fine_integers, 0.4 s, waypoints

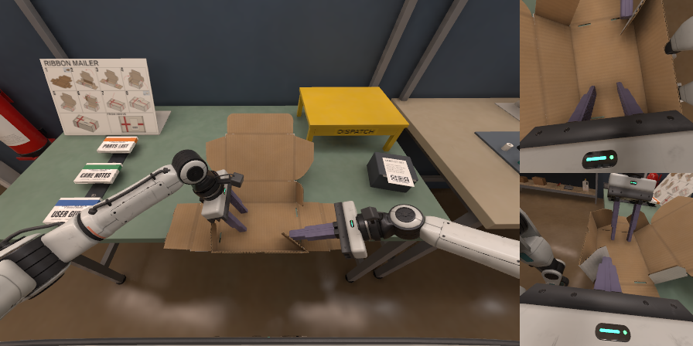R 371 -97 47, 9 87 -48, 99 -10 0, 0. L 434 53 18, 0 -37 -93, -100 1 0, 50. Base. Head 0 50. Camera 146 0 578, 65 0 -76, 0 -100 0
37056,-9679,4673,-16615,-15034,-9813,0,43385,5319,1837,19997,-20246,3917,5047,0,0,0,-14,8700

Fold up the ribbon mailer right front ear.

35739,-8033,3372,-16475,-14925,-9928,49,43119,5313,1037,19940,-20259,3855,5054,-10,2,0,-26,8694
